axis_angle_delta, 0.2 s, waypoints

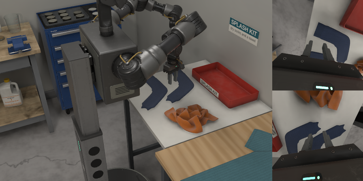R 426 47 997, -1 0 -100, -95 -32 1, 34. L 608 354 996, -1 0 -100, 10 -100 0, 34. Base. Camera -326 -1337 1990, 29 78 -56, 92 -38 -5

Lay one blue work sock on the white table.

right position: -0.3 1.2 -4.5; rotation: 0.00 -0.06 1.00 8.0
left position: 0.9 0.9 -4.5; rotation: 0.00 -0.06 -1.00 8.0
base: 0.0 0.0 0.0
